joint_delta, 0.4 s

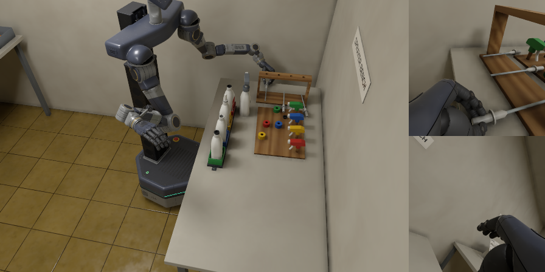R joints 19 31 65 121 51 -92 -51, 381 -498 309, 74 -20 -65, 62 -17 76, 96, tips 15 -12 123, 21 106 124, 4 106 125, -13 107 122, -28 104 102. L joints 83 44 -56 51 89 -65 -26, 472 499 19, 21 -63 -74, -95 -32 0, 8, tips 15 -34 124, 23 -56 125, 7 -58 125, -10 -40 61, -20 -40 55. Torso joints 538. Base. Camera 1036 -1242 1331, -37 61 -71, 87 50 -3

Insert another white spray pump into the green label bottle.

Rt500500500r500500500 L505507502508498490510492t500494498i500503499m499504498r500499497l500499498 B500500500
